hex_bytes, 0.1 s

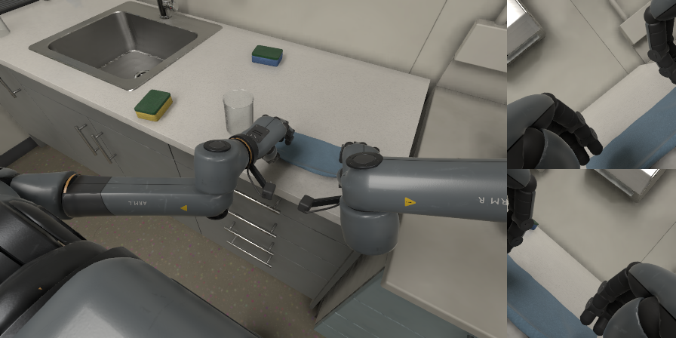R 198 448 352, 15 86 48, 24 -50 83, 22, tips 17 28 123, 25 66 125, 6 66 124, -13 40 67. L 61 450 416, 29 86 41, -49 51 -71, 25, tips 17 -26 123, 25 -68 125, 6 -67 125, -13 -40 67. Camera 490, 0 79 62, 100 0 0

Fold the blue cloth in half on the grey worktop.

7B57C97618417FE81DC628008008008008008008008008008008008007E27D27987C7813858B6B800800800800800800800800800800800800
